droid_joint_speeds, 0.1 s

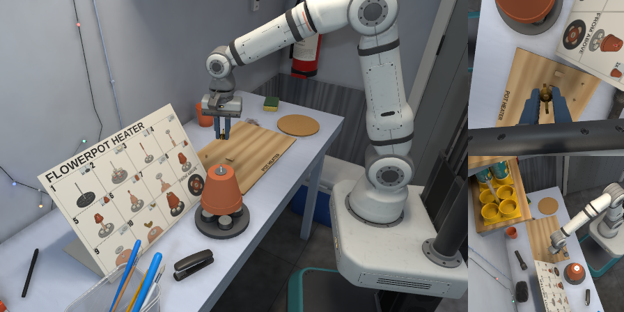R joints 9 13 107 0 60 81, 524 -72 985, 1 -1 -100, 100 1 1, 17. Torso joints 410. Camera 366 763 1500, 12 -81 -57, -99 -15 0

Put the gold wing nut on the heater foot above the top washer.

[-0.34, -0.18, 0.02, -0.01, 0.16, -0.32, 0.90, 0.000]
